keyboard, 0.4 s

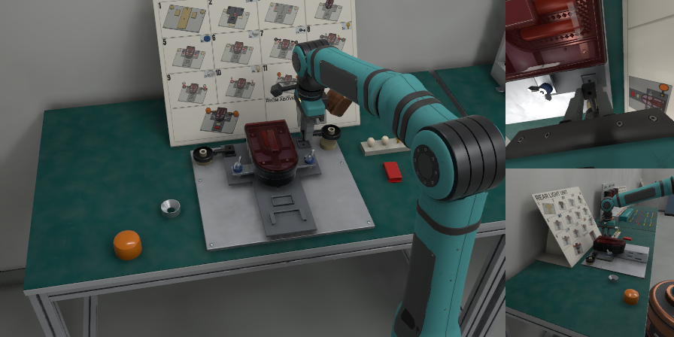R 151 966 1178, 0 100 0, -23 0 97, 23. Base. Camera 1035, 1 68 73, 100 -1 0

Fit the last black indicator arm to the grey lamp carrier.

> a1 f1 x23
